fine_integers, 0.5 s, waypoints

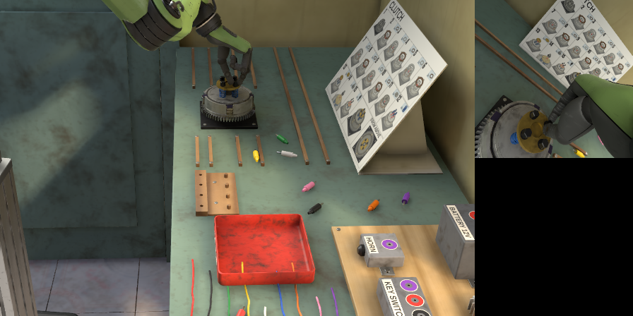R 358 -535 108, -17 -5 -98, 8 -100 4, 0, tips 18 35 124, 16 57 125, 6 44 66, -10 42 58. Base. Camera -1140 -619 814, 85 4 -53, 7 -100 3
35823,-53497,10787,30807,1164,-2631,0,1802,3535,12385,1623,5652,12530,649,4413,6585,-1009,4161,5804,0,0,0

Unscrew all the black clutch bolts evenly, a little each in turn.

36011,-53364,10538,24142,15021,-4760,55,1610,3597,12296,1599,5463,12429,655,4421,6724,-1010,4119,6020,-7,0,-3
